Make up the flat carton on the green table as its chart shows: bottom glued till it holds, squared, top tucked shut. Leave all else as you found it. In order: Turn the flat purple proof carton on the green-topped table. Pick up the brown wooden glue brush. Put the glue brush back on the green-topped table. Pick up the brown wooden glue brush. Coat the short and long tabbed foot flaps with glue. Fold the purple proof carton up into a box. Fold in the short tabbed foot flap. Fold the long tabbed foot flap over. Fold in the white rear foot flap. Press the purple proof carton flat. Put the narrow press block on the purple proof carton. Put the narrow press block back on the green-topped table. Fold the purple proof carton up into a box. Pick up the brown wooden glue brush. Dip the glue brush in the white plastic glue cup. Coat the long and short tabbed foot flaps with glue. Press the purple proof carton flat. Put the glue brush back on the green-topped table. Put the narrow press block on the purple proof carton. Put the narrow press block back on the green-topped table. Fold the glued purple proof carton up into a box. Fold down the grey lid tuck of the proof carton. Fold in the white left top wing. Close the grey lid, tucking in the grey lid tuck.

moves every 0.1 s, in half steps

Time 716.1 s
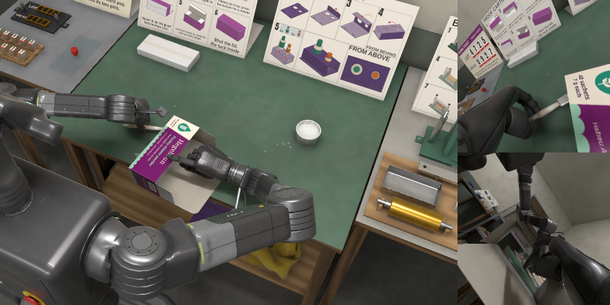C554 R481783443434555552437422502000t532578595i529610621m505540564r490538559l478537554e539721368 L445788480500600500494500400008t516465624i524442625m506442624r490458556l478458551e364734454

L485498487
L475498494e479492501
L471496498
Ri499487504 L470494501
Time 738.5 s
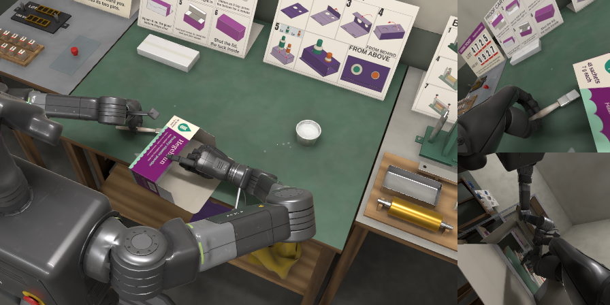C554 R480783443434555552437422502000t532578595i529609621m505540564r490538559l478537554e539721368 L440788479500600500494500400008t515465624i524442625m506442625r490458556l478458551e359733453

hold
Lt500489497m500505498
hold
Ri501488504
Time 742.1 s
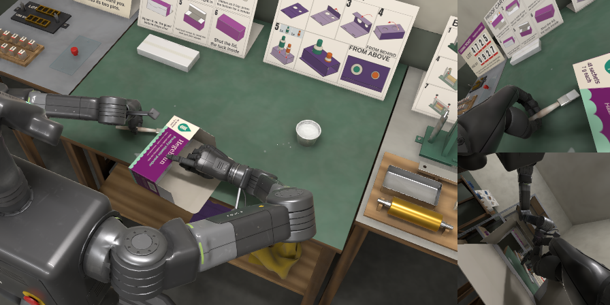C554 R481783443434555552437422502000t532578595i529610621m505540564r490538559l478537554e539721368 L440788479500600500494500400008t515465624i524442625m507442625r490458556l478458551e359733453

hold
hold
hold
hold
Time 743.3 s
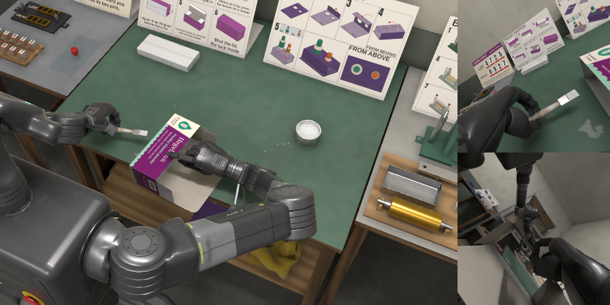C554 R480780445435555552436423502000t532578595i528602624m505540564r490538559l478537554e540720368 L425780472518596521481524405008t516465624i524442625m507442625r490458556l478458551e334730447

R497514508i499495501e491504513 L465492468528518476500
R496518502i500497501 L469498466530516475500
R497518499i501497501 L473504466529514473500
R497518499i501498500 L477512466528512471500
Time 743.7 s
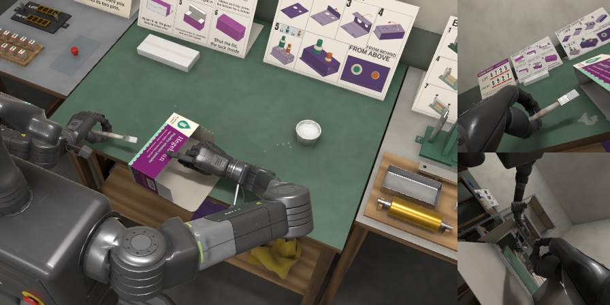C554 R480782446434555552437422502000t532578595i528608622m505540564r490538559l478537554e538721370 L420779466537586535478545414008t515465624i524442625m507442625r490458556l478458551e322730439

R500518500i501496501 L480516467530510470500
Ri501495501 L485520467529508468500
Ri501493502 L489520468529506468500
L490520469527506467500e500532476
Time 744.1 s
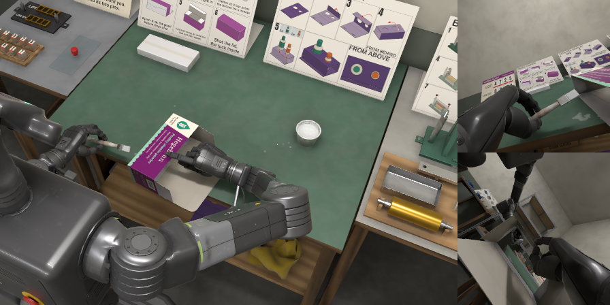C554 R480783446434554552437422502000t532578595i529613620m505540564r490538559l478537554e538722371 L417783460554569548485564425008t515465624i524442625m507442625r490458556l478458551e316734431

Ri501492503 L493522470528506467500e508536480
L496520473528504467500
L502522472529500468500
R498506501i501491504 L511524473527494469500
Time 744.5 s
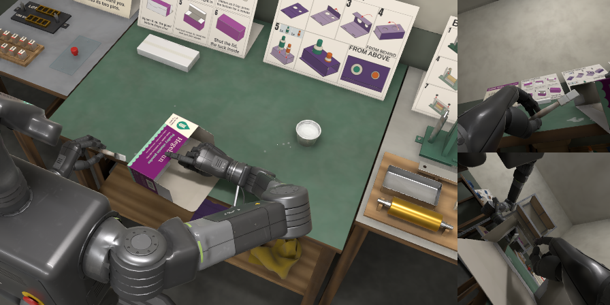C554 R480783446434555552437422502000t532578595i529614619m505540564r490538559l478537554e538722371 L417786455567546558499579438008t515465624i524442625m507442625r490458556l478458551e319742427

Ri501490504 L518526474525488468500
Ri500489504 L524528475522484467500
Ri500487505 L527526478521484470500
Ri500486505 L532516478517488479500
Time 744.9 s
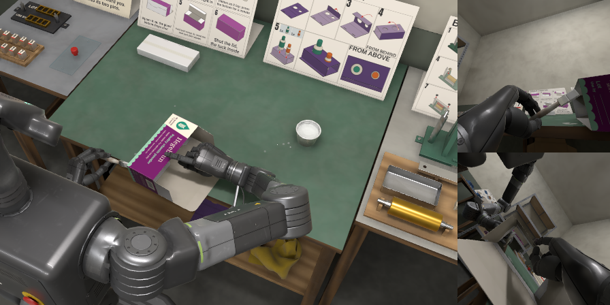C554 R479783446434554552437422502000t532578595i530614620m505540564r490538559l478537554e538722371 L422790451569522569521585452008t515465624i524442625m507442625r490458556l478458551e330757422

Ri499486505 L533502480509492487500
L531492481
Ri499486505 L527490483e522512500
L519492489
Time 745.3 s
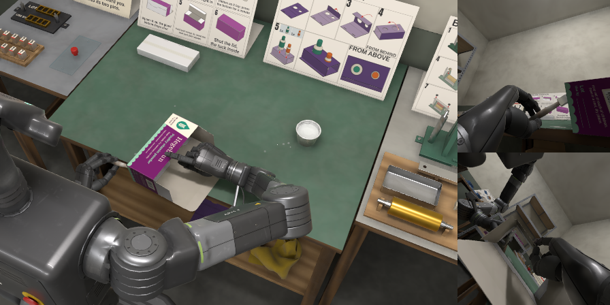C554 R479783446434554552437422502000t532578595i529613621m505540564r490538559l478537554e538722371 L428789447568518571525585454008t515465624i524442625m507442625r490458556l478458551e337762419

Ri500485504
Ri500484504 L503498501
hold
Ri500484504
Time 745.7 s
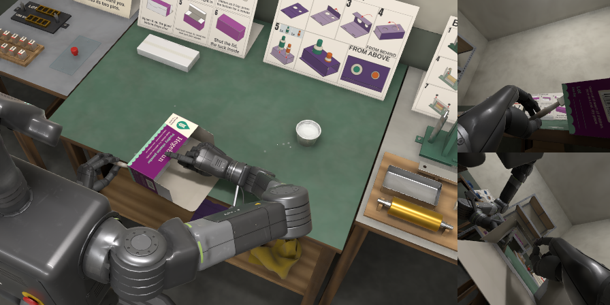C554 R479783446434554552438422502000t532578595i529611621m505540564r490538559l478537554e538722371 L428789447568518571525585454008t515465624i524442625m507442625r490458556l478458551e338763420

hold
hold
Ri500484505 L499500503
hold
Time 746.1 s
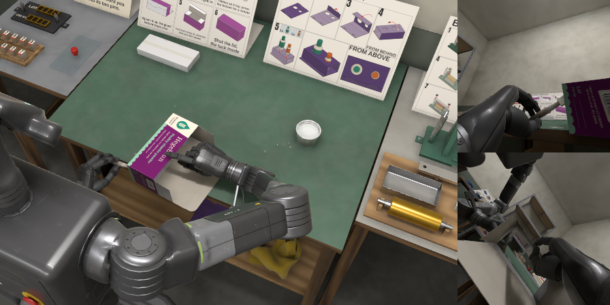C554 R479783446434554552438422502000t532578595i529611621m505540564r490538559l478537554e538722371 L428789447568518571525585454008t515465624i524442625m507442625r490458556l478458551e338763420

hold
Ri500483505
hold
hold
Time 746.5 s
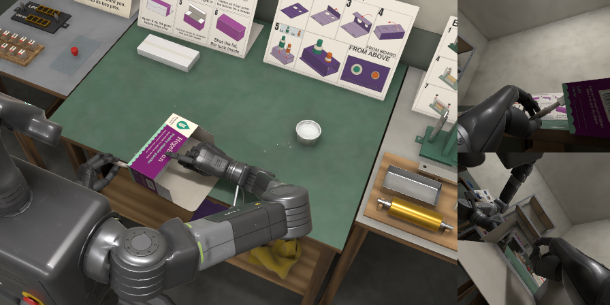C554 R479783446434554552438422502000t532578595i529611621m505540564r490538559l478537554e538722371 L428789447568518571525585454008t515465624i524442625m507442625r490458556l478458551e338763420

hold
Ri500483505
hold
Ri500482505
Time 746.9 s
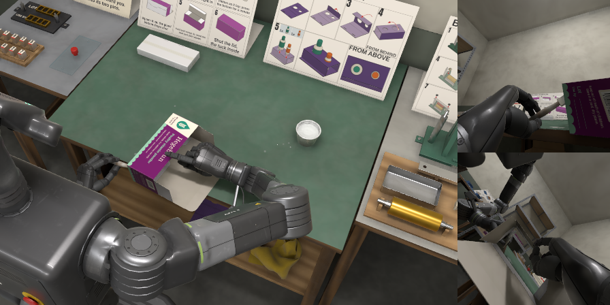C554 R479783446434554552438422502000t532578595i529611621m505540564r490538559l478537554e538722371 L428789447568518571525585454008t515465624i524442625m507442625r490458556l478458551e338763420

hold
hold
hold
hold
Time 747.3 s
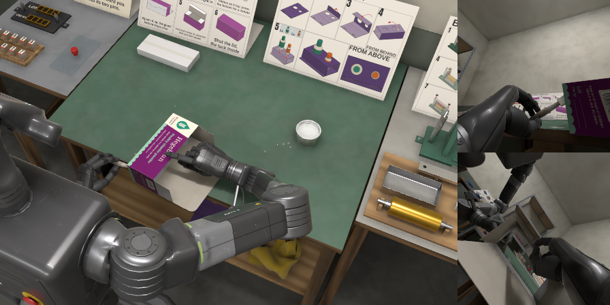C554 R479783446434554552438422502000t532578595i529611621m505540564r490538559l478537554e538722371 L428789447568518571525585454008t515465624i524442625m507442625r490458556l478458551e338763420

Ri500482504 L495494509
L492490515
L491486513
L494488507
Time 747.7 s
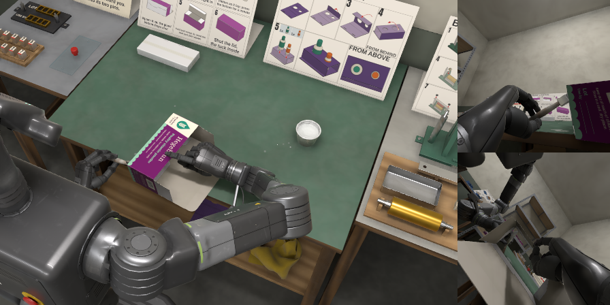C554 R479783446434554552438422502000t532578595i528610621m505540564r490538559l478537554e538722371 L427787449568518571525585454008t515465624i524442625m507442625r490458556l478458551e337761421

L499488503
L501488502
Ri501483504 L500488500
L498488501
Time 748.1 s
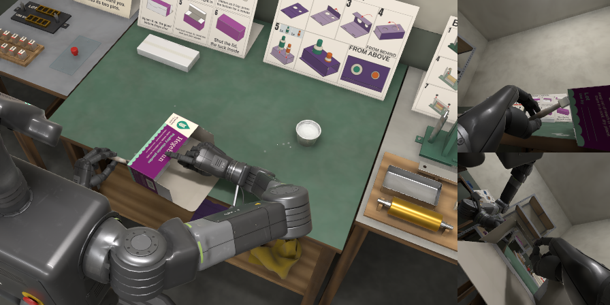C554 R479783446434554552438422502000t532578595i529610621m505540564r490538559l478537554e538722371 L427785449568518571525585454008t515465624i524442625m507442625r490458556l478458551e336761421

L500492500t502489497
L504496500
L505498497
L505500497
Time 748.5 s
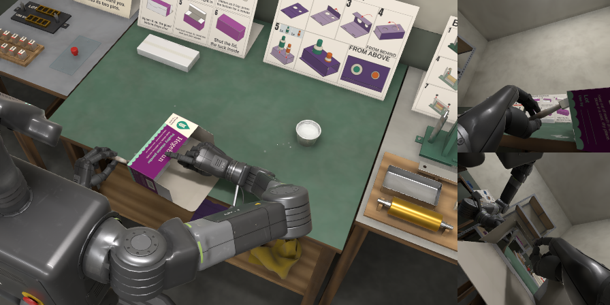C554 R479783446434554552438422502000t532578595i529610621m505540564r490538559l478537554e538722371 L427784449568518571525585454009t515466624i524443625m507441625r490458556l478458551e336760421

L505500497
Ri500482505 L505500497
L505498497
L505498497
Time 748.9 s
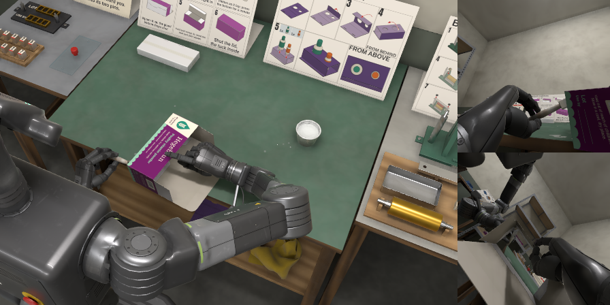C554 R479783446434554552438422502000t532578595i529610621m505540564r490538559l478537554e538722371 L428784448568518571525585455009t515466624i524443625m507441625r490458556l478458551e336761421

L505500497
L505500497t504488496m499506497
L505500497
L505498497
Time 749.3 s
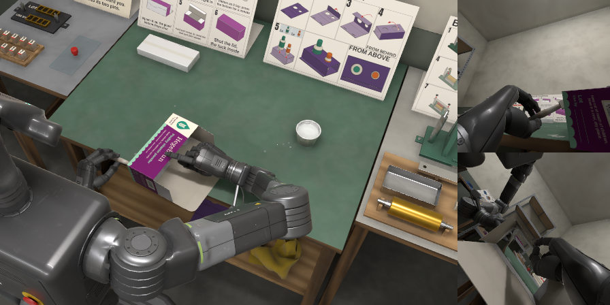C554 R479783446434554552438422502000t532578595i529610621m505540564r490538559l478537554e538722371 L429784447568518571525585454008t515465624i524443625m506441625r490458556l478458551e337762421

L505498497
hold
L506500499
L506500499
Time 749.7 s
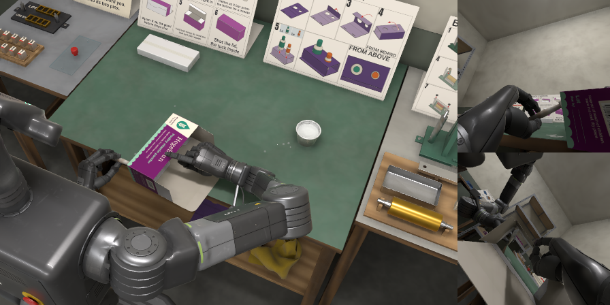C554 R479783446434554552438422502000t532578595i529610621m505540564r490538559l478537554e538722371 L430784447568518571525585454008t515465624i524443625m506441625r490458556l478458551e338762421

L505500497
L504498498
L505498497
L505498497
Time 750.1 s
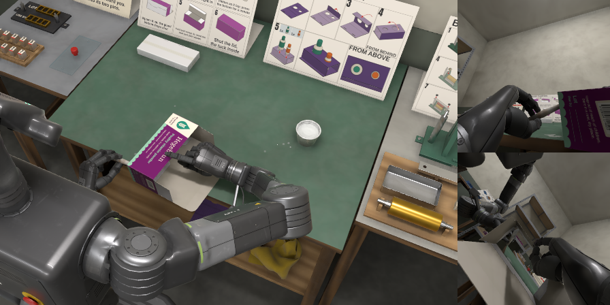C554 R479783446434554552438422502000t532578595i529610621m505540564r490538559l478537554e538722371 L431784446568518571525585454008t515465624i524443625m506441625r490458556l478458551e339762420

L505500497
L505500497
Ri499481505 L505500497
L505498497
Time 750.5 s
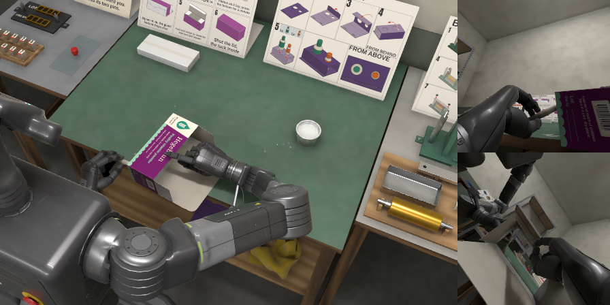C554 R479783446434554552438422502000t532578595i529610621m505540564r490538559l478537554e538722371 L432784446568518571525585454008t515465624i524443625m506441625r490458556l478458551e339763420

hold
Ri500481504
hold
hold
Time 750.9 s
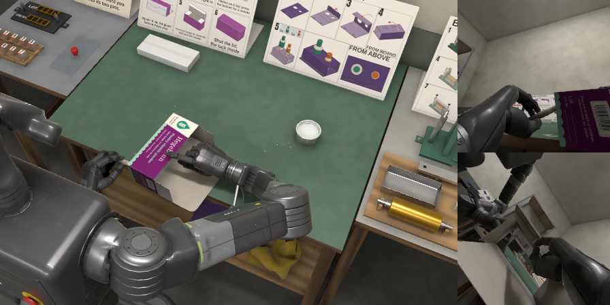C554 R479783446434554552438422502000t532578595i528609621m505540564r490538559l478537554e538722371 L432784445568518571525585454008t515465624i524443625m506441625r490458556l478458551e340763420

hold
hold
hold
hold
